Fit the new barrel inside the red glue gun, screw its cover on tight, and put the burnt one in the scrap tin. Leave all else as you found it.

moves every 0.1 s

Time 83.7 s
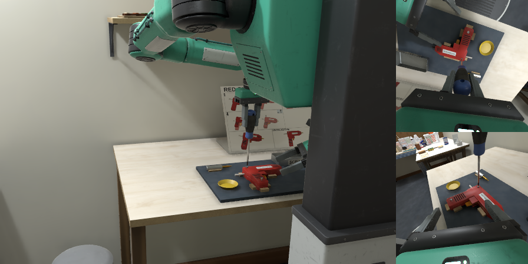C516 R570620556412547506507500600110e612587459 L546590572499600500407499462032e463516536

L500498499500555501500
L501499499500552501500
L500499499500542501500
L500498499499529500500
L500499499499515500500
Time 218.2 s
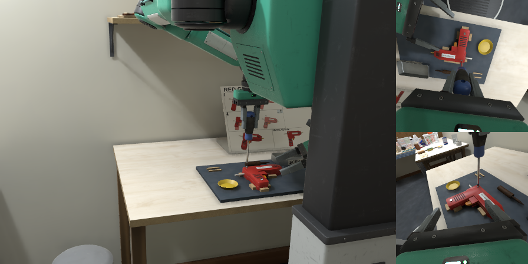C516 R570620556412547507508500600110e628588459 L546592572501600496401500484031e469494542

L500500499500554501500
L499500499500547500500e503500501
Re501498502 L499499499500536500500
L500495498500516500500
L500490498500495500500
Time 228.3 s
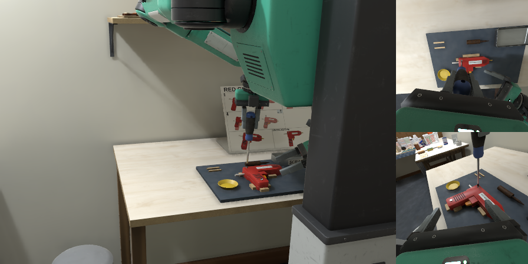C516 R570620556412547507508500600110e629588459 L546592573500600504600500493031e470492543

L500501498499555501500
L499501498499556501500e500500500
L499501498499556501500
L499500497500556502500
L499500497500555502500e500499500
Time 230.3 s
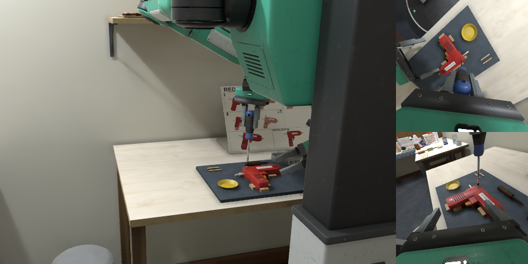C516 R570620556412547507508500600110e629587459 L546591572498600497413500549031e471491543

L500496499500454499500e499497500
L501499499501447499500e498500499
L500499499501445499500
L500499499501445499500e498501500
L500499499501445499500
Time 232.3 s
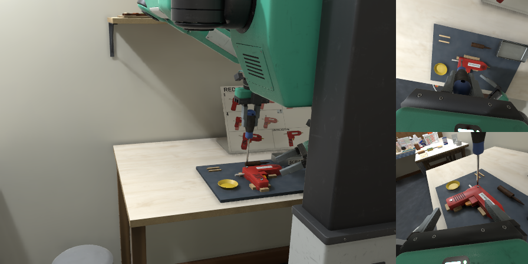C516 R570620556412547507508500600110e629588459 L546590573498600503591501541031e471489543

L500498499501447499500
L499499499501458499500e503502500
L499500499501471499500
L500499499500485500500
hold
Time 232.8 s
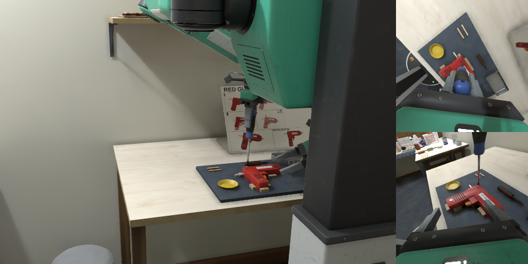C516 R570620556412547507508500600110e629588459 L546590573496600501546501589031e472490543

hold
hold
L499500498501500500500
L499502498
L499505498
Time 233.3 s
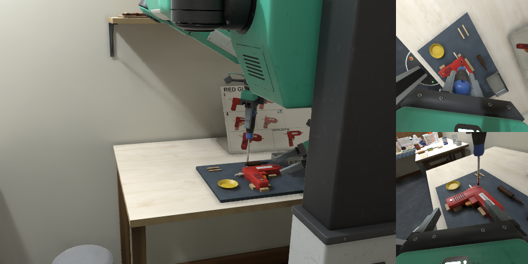C516 R570620556412547507508500600110e629588459 L546591572496600502546500589031e472490543

L499506499500504500500
L500503499500523500500
L500501499500543501500e500498500
L500501499500554501500
L500501499499556501500e498497499
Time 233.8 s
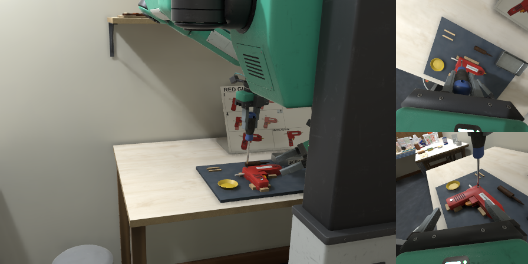C516 R570620556412547507508500600110e629588459 L546592572498600504590500543031e472490543

L500501499499555501500
L500501498499556501500
L500501498500556501500e497500499
L499501497500556501500
L500501498499555501500e497501499
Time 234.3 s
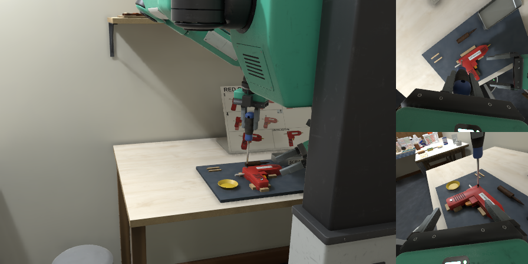C516 R570620556412547507508500600110e629588459 L546592572502600504589500454031e470489543

L500501498499556501500
L499500498499556501500e499502500
L499500497500556501500
L499500497500556501500e501503501
L499500498499554501500
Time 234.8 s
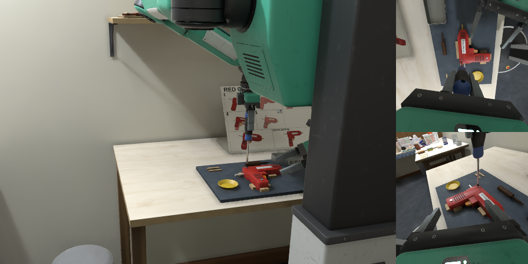C516 R570620556412547507508500600110e629587459 L546592572505600500494500400031e469490542

L499500498499543501500
L500500498500534501500e503501501
L500500498500536501500
L500500498499542501500
L499500498499542501500e503501501
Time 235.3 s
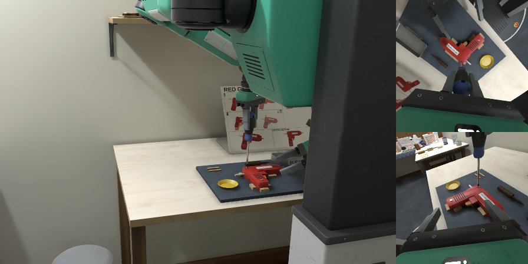C516 R570620556412547507508500600110e629587459 L546592572503600497428500431031e470491543

L499500497500538501500
L499500497500533501500
L499500498499528501500
L499500499499517500500
hold
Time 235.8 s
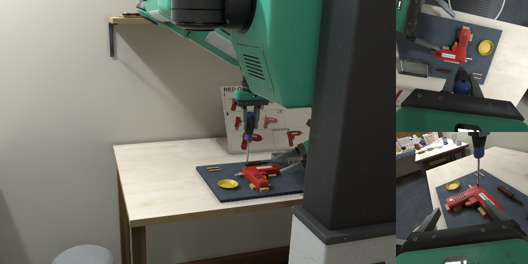C516 R570620556412547507508500600110e629588459 L546592572502600496404500472031e470491543

hold
L500500498
L500500498499504500500
L500500498499523501500e504501501
L499500498499544501500
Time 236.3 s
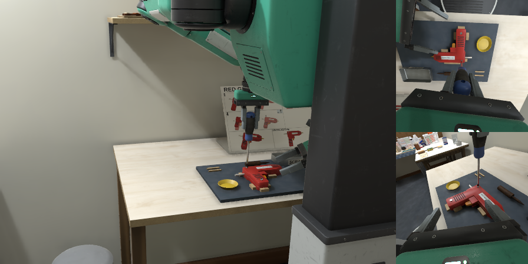C516 R570620556412547507508500600110e629588459 L546592572501600496401500486031e471491543

L499500498499553501500e504501501
L499500498499553501500
L499500498499546501500
L499500498499534501500e503499501
L499500498499519500500
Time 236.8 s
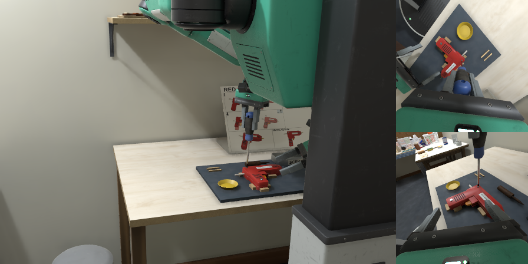C516 R570620556412547507508500600110e629588459 L546593572497600498425499566031e472491543

L500500498499508500500
hold
hold
L499499497498520500500
L499499498498536501500
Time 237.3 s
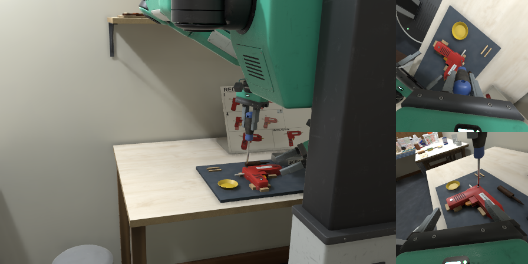C516 R570620556412547507508500600110e629588459 L546593572497600498440499580031e472491543

L500499497498528501500
hold
hold
hold
L499499497499497500500e500498500
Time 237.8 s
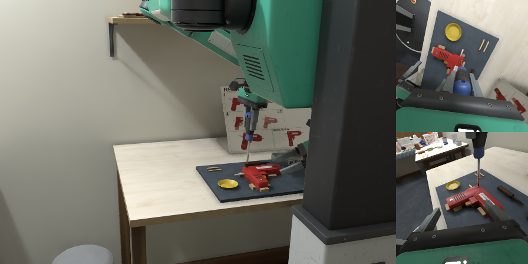C516 R570620556412547507508500600110e629588459 L546593572496600499453499588031e472491544

L500498497499493500500
L500494498498494500500
L500490498
L499487498
L499486499
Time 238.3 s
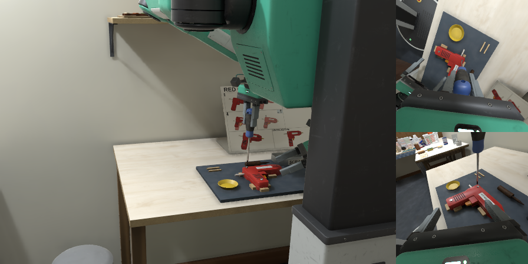C516 R570620556412547507508500600110e629588459 L546589571496600497448501585031e472489543

L500491498501497500500
L501496496501493500500
L502499494500489500500
L502499492500485500500e500499500
L503499490500483499500e500498500
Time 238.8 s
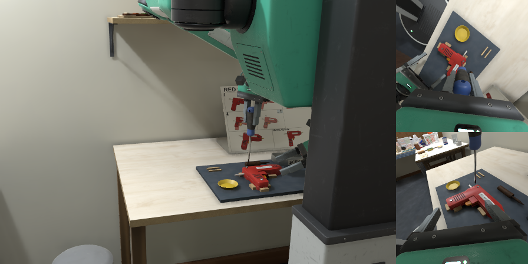C516 R570620556412547507508500600110e629588459 L547587569496600497435500576031e472487543

L503498490500482499500e500499500
L502499490500482500500e500500500
L502499490501482500500e500500500
L503499490501482500500e500500500
L503499490500481500500e500500500
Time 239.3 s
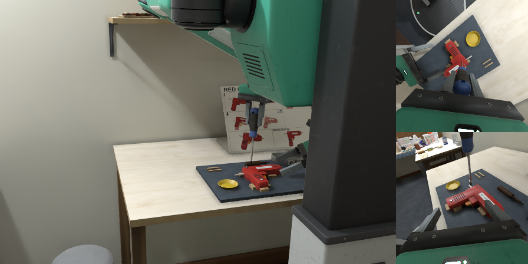C516 R570620556412547507508500600110e629587459 L548587564498600496413500550031e472487543

L503498490500481499500e500500500
L503498489500482499500e500500500
L503499489500482500500e500499500
L502499490500482500500e500501500
L503499490500482500500
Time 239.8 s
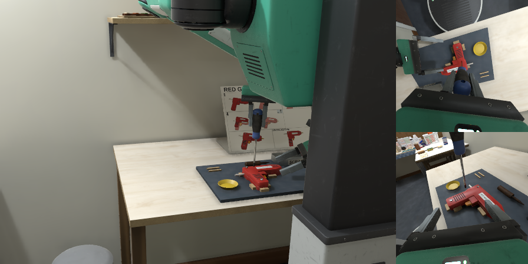C516 R570620556412547507508500600110e629587459 L550587559499600495401500513031e472486543

L503499490500481500500
L503499490500481500500e500499500
L502498490501482499500e501497500
L503499490501482499500
L503499490500481500500
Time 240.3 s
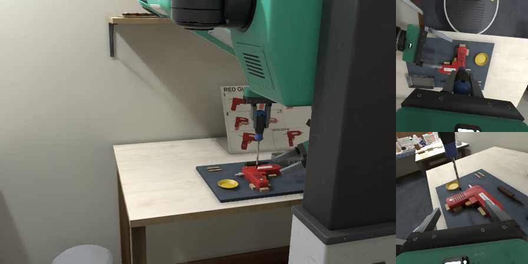C516 R570620556412547507508500600110e629587459 L552587555501600496402500481031e472486543

L503499489500482500500
L503498490500482499500
L503499490500481499500e501501500
L502499490500481500500e501500500
L502499490500482500500e501501500
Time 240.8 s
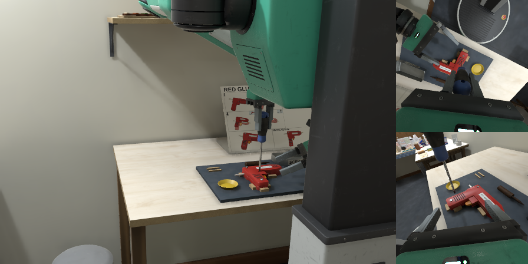C516 R570620556412547507508500600110e629588459 L554587550502600496416500445031e472486543

Re500498502 L503498490500482500500e501500500
L503499490500482500500e502499501
Re499499502 L503500491500483500500e501502500
L502503492500486499500e501505500
L501505494500490499500e500505500
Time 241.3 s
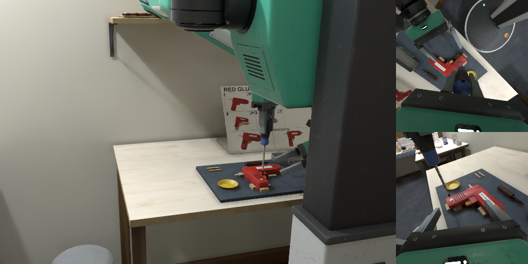C516 R570620556412547507508500600110e629588459 L556587545504600497436500423031e473487543

L500504497501494500500e499506500
L500505498e501507501
Re500500502 Le501502500
hold
hold
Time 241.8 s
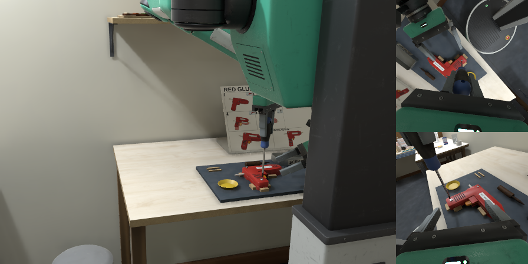C516 R570620556412547507508500600110e629588459 L556590545503600498439500421031e473489544

hold
hold
L499503498
L499506498
L500508499
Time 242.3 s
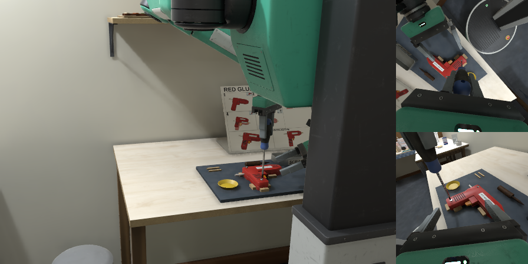C516 R570620556412547507508500600110e629588459 L556591545503600498439500421031e473489544

L500507499
L499504499
hold
hold
L500502499
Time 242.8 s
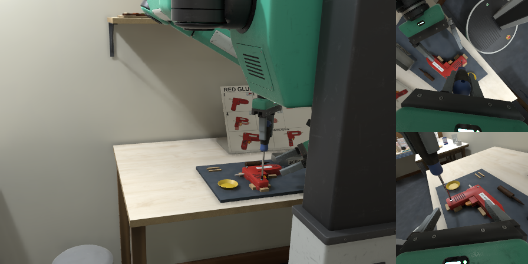C516 R570620556412547507508500600110e629588459 L556592545503600498439500421031e473491544

L500502499500503500500
L500503498500522500500
L499503498499541501500
L499503498499541500500e505497501
L499503498500533500500
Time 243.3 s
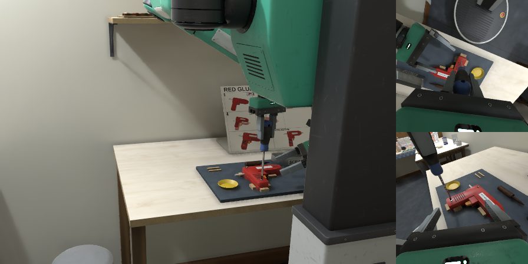C516 R570620556412547507508500600110e629588459 L555592545501600496409500458031e475489544

L500503498500520500500
hold
hold
L499503499500514499500
L499503499500524500500
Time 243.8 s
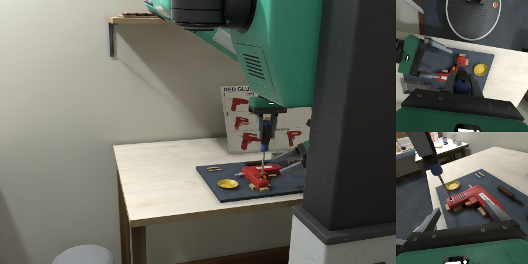C516 R570620556412547507508500600110e629588459 L555592545500600496402499479031e476488544

L500503499500518500500
L500503499500508499500
L500503498500504499500
L500503498
L500503498500502499500
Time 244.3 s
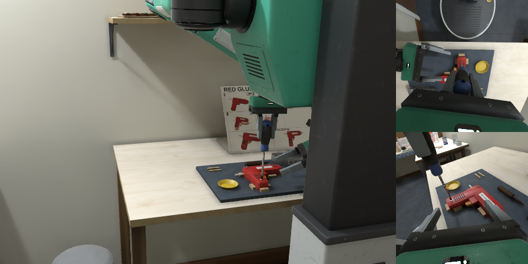C516 R570620556412547507508500600110e629588459 L555592545500600496401499488031e477488545

L500502499500498499500
L500501498500494499500e501499500
L500498498500494499500
L500493498
L500488499
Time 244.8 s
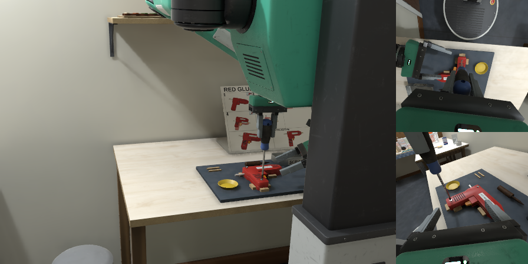C516 R570620556412547507508500600110e629588459 L555591545501600496402500482031e477486545

L500486499
L500488499501497499500
R500499499500500500489 L501491499501494498500
R501496500502499499500 L502493500502490496500
R503491500504497498489 L503494501503487495500
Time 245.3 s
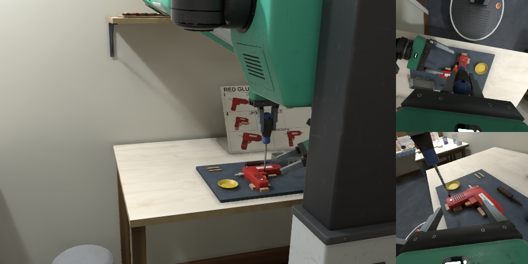C516 R571619556412548507507498600090e629588459 L556586545505600499405504470031e474484544

R505483500507495497500 L505496502503485494500
R507477501510494497489 L507499503503484494500
R510472502512493496500 L507501503504483494500
R512467503513491495488 L507501503504483493500e496505499
R512465504514490494500 L507501503504483493500e496507499
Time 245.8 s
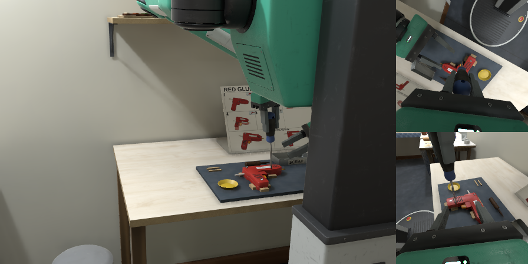C516 R575606557415552506494480598065e637587463 L559586547514599507418516446031e470486543

R511466503515491494495 L506500503504483494500
R510467503515491495500 L506500503504483494500
R508470503514491495500 L506500504504484493500
R505477503513492495500 L506501503504483493500
R501485502511493496500 L506501503504483493500
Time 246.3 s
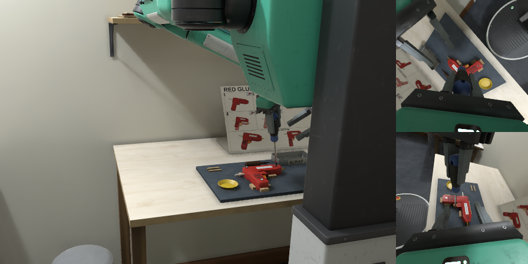C516 R580590560420559507474455585060e647586470 L563587550521595522444530422031e468493542

R498493501508495497500 L506501503503483494500
R496498500505497498500 L505500504503483494500
R497499499502498499500 L505500504504484493500e499515498
R498499499 L505500503504483493500e499516498
L505500503504483494500
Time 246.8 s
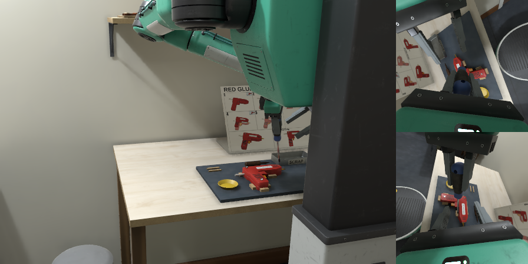C516 R579589560421561507469451581060e648586472 L566587553523591533472539412031e467503541

L505500504504483494500
L505500503504484494500
L505500503504484493500
L505501503504483493500
L505500503504483494500
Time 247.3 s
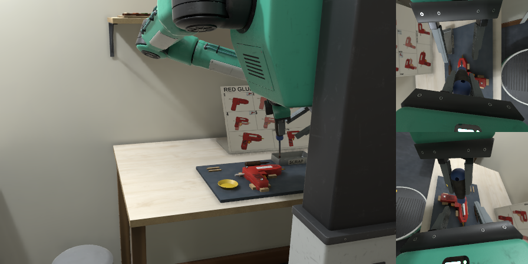C516 R579589560421561507469451581060e648586472 L569588556519586548509547412031e469515539

L505500503504484494500
L504500503503485494500e508516497
L502500502503489496500e506511498
L501499501502493497500
hold
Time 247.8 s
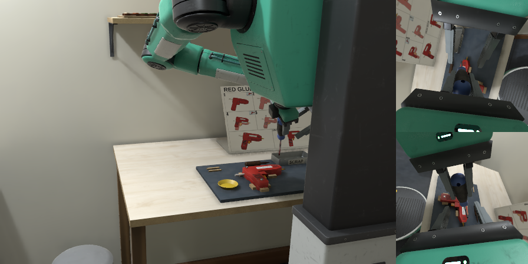C516 R579589560421561507469451581060e648586472 L571589557515582555530549418031e473523538

L499499499501499500500
hold
L500499498500500500500
hold
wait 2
R497501499
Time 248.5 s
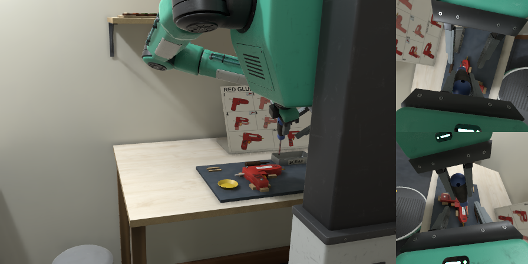C516 R579589560421561507469451581060e648586472 L571589557514582555531550419031e473523538

R494503500501500500500
R490506502
R487508502501500499500
R486509502502500499500e487503502
R486508503
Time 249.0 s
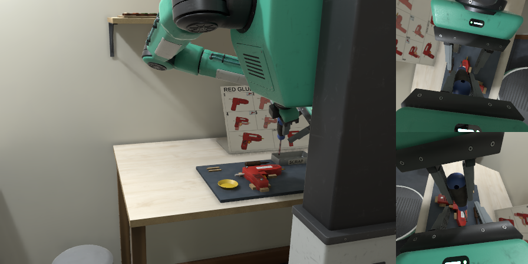C516 R573593562421561508469449580060e644587473 L571589557514582555531550419031e473523538

R488507501
R491506500
R494503500
R496501500
R498501499
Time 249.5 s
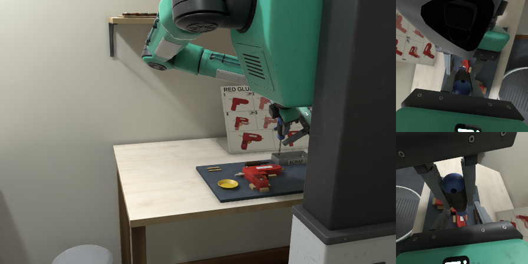C516 R569596563421561508469449580060e641588473 L571589557514582555531550419031e473523538

hold
hold
R499499499500501500460
R499499499500501500460
R500499498500500500460
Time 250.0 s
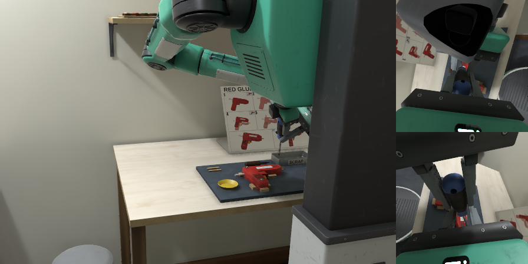C516 R569596563421561509469449580026e641588473 L571589557514582556531550419031e473523538

R500499498500500500470
hold
hold
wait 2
L499499499500500500529
hold
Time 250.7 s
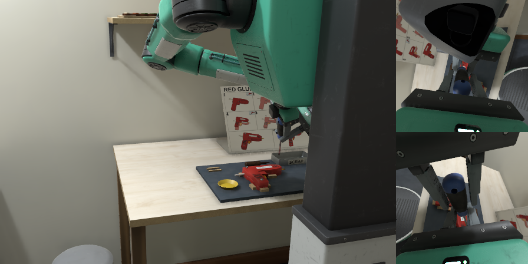C516 R569596562421561509470449580026e641588472 L571589557514582555531550419052e473523538

hold
hold
L499496497
L498491494
L496482488
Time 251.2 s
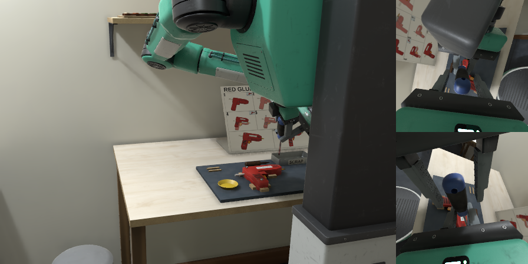C516 R569596562421561509470449580026e641588472 L570586556514582555531550419060e473523538

L494473482e495487503
R500499499501499499500 L490468481e492484503
R502500500502497498500 L485470485e486484501
R504502500504496497500 L477479492e477485497
R507504501506494495500 L468488502
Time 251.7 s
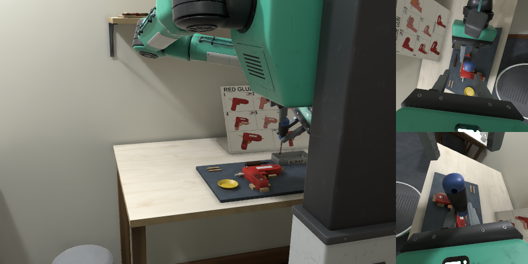C516 R570596563423563508465447578026e643587474 L564573549514582556530550419060e466515538

R509506501508491493500 L460496508
R512506501510489492500 L456499512
R513506501510488491500 L457501513
R513507502510488491500 L459501513
R513507502510488491500 L466500511e468486481
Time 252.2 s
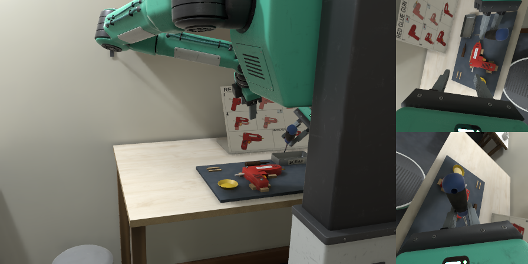C516 R577600564431572505443442559026e652585480 L541572555514582556531550419060e443509527

R514507502510488491500 L476500508e477489486
R515507502511488491500 L487500504
R514507502511488491500 L495499501
R514507503510488491500
R514507503510488491500
